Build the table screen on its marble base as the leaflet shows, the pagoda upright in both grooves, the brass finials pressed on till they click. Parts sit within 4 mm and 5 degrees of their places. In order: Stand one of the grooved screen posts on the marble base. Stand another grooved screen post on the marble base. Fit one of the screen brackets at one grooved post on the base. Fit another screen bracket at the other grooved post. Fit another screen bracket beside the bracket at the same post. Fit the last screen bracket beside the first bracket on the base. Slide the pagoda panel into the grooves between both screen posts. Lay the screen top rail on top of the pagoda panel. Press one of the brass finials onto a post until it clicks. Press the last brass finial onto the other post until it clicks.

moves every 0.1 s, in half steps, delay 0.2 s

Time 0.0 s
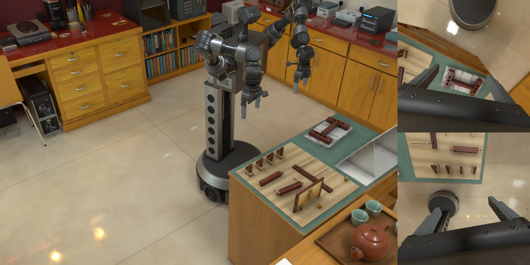C536 R555753629500600500436500423110e501675663 L637770714500600500564500577110e639670775

hold
R500496500 L500496500
R500488500e500490500 L500488500e500488500
R500478500e500476500 L500478500e500476500
R500466502e500464498 L500466502e502464500
R500458502e500458500 L500458502e500458500
R500446502e500452504 L500446500e498452504
R500444500e503450506 L500444500e496452504
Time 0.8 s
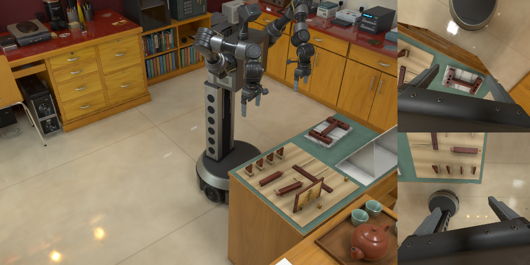C536 R555748629500600500436500423110e502668663 L637765714500600500564500577110e639664775

R500450500e500454504 L500450502e498454502
R500456500e500456500 L500456502e500456500
R500456500e500456500 L500458500e500456500
R500456500e500456500 L500456500e500456500
R500458500e500458498 L500458500e500458500
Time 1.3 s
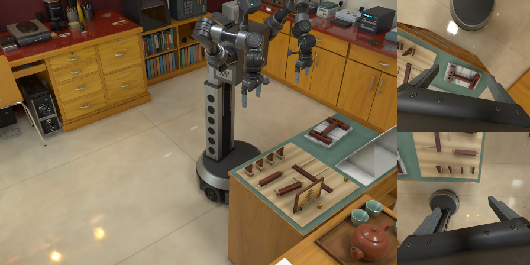C536 R555735630500600500436500423110e502656664 L637752714500600500564500577110e638652775

R500456502e500456500 L500456500e500456500
R500458502e500458498 L500458500e502458498
R500456500e500456500 L500456500e502456500
R500456500e500456500 L500456502e500456500
R500454500e500456500 L500456502e498456500
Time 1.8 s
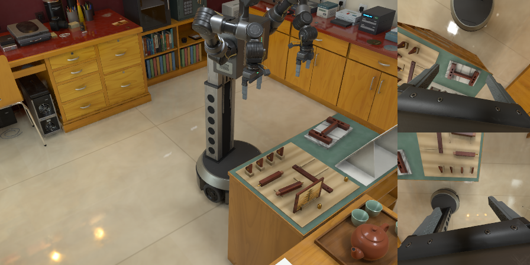C536 R555724630500600500436500423110e502645664 L637741714500600500564500577110e639641775

R500456500e500456500 L500456502e500456500
R500456500e500456500 L500456500e500456500
R500456500e500456500 L500456500e500456500
R500458502e498458498 L500460500e500458498
R500456502e500456500 L500456500e500456500
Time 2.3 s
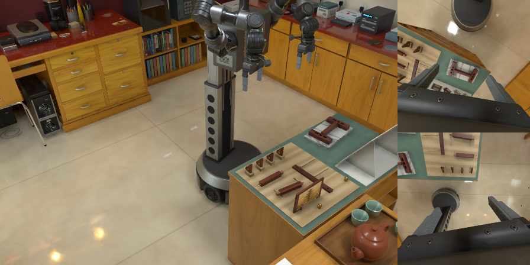C536 R555712629500600500436500423110e502634664 L637730714500600500564500577110e638630775

R500458500e500458498 L500458500e502458498
R500464500e498460496 L500464500e504460496
R500478500e497470494 L500478502e504470496
R500490500e498484496
L500496500
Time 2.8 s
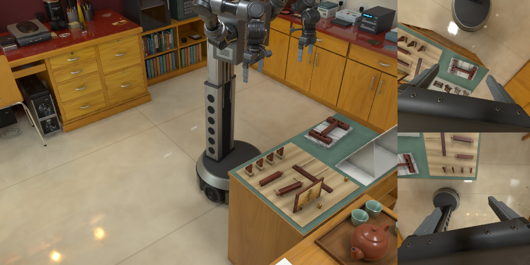C536 R555702630500600500436500423110e501624663 L637720714500600500564500577110e639620775

R500498500
hold
hold
hold
B500500499
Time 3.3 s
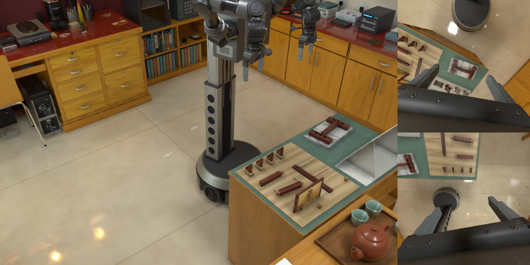C536 R555702629500600500436500423110e501624663 L637719714500600500564500577110e639619774

B500500494
B500500485
B500500476
R496500500 B500500467
B500500459
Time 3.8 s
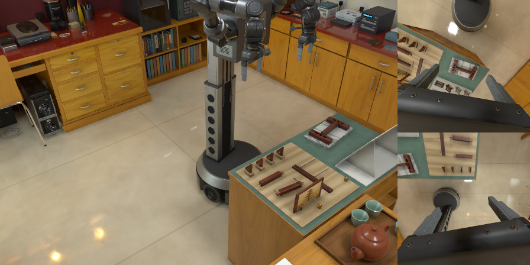C536 R551702629500600500434500425110e497623665 L635719711500600500566500575110e638619771

R496500500 L498500498 B500500451
L498500498 B500500444
R498498500 B500500438
B500500432
B500500427
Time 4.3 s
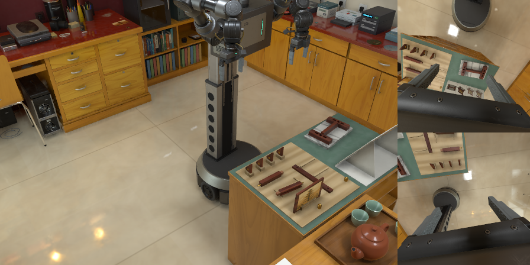C536 R524702632500600500422500437110e475624677 L621719698500600500578500563110e634619755

R498500502 B500500422
B500500419
R498500502 B500500418
R498498502 B500500416
L500498502 B500500416
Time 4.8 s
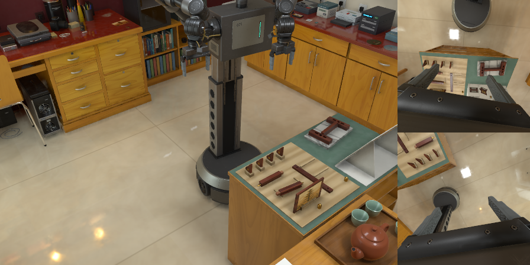C536 R481702645500600500408500461110e446624703 L593719682500600500592500539110e621619733

B500500415
B500500418
B500500419
B500500423
B500500426
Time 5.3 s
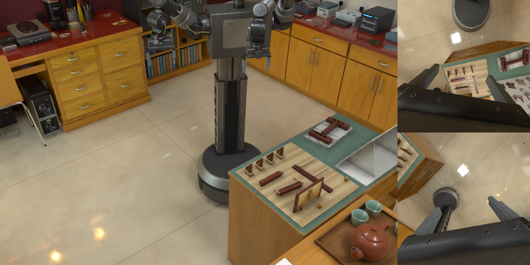C536 R441702673500600500400500491110e425624738 L558719674500600500600500509110e601619714

B500500432
R504498500 B500500437
L502500500 B500500445
B500500452
B500500459
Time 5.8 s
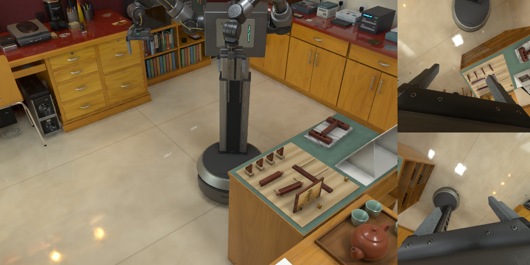C536 R415702704500600500401500517110e417624770 L529719675500600500599500483110e581619704

R504500498 B500500466
L504500500 B500500475
R502500498 B500500484
R502498496 L504500498
B506500497
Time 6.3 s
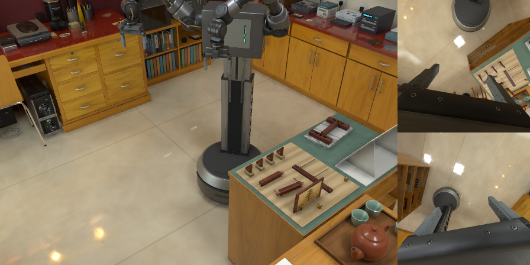C536 R406702722500600500404500529110e416624785 L515719679500600500596500471110e572619700

B518500495
B532500491
B545499487
B555499484
R495506490 L495504490 B560499483
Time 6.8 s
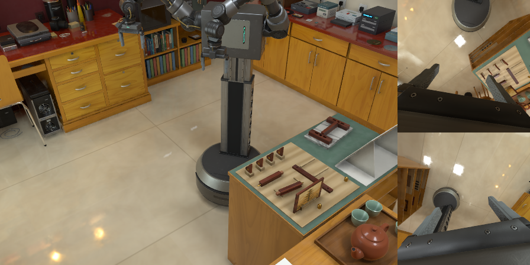C536 R403701717500600499405500531110e412623777 L511719672500600499595500469110e566619688

B562499482
B562499481
B556499483
B549499485
B538499489
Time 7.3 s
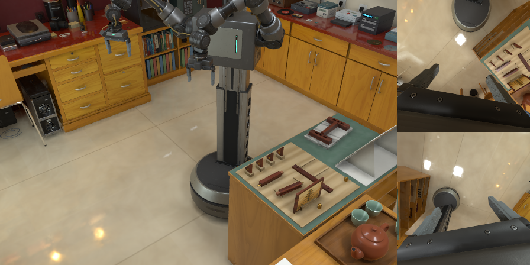C536 R387702696500600500407500538110e401623756 L492719643500600500593500462110e549619658

B525500494
hold
hold
hold
hold
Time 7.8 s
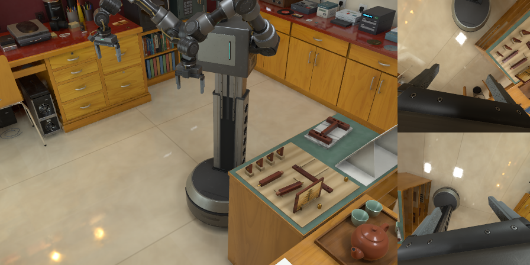C536 R379702686500600501408500540110e397623748 L483720631500600500592500460110e543619647

hold
hold
hold
hold
hold
